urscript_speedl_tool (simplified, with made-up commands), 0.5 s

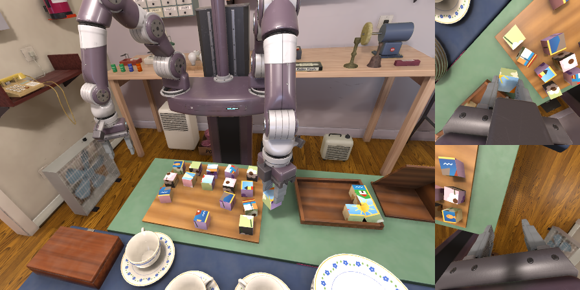R -387 456 617, 0 100 0, -96 0 -27, 60. L 112 483 412, -1 100 0, -45 0 89, 38. Base. Camera 1357, -5 59 80, 100 9 0

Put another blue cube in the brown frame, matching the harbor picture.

right: speedl(in_tool([0.000, -0.001, 0.000, 0.00, 0.00, 0.00]), a=5)
right: rq_move(93)
left: speedl(in_tool([-0.209, -0.090, 0.002, 0.05, -0.02, -0.97]), a=5)
left: rq_move(255)
set_base([0.000, 0.000, 0.000])
